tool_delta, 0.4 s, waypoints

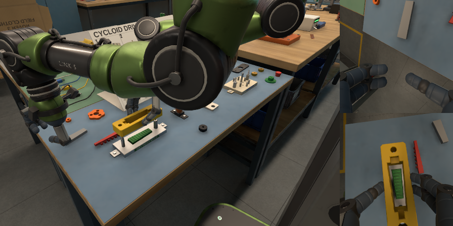R -88 361 510, -34 89 -30, -67 -1 74, 40, tips 0 -26 144, 12 30 147, -12 32 146. L -322 362 427, -42 88 19, 77 46 -44, 27, tips 0 23 129, 12 -22 131, -12 -22 131. Base. Camera 449, 0 56 83, 100 0 0

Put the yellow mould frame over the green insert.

R495500511499500500485t500520494i500477494m500489498 L500500500500500500501t500500500i500500500m500500500 B500500500
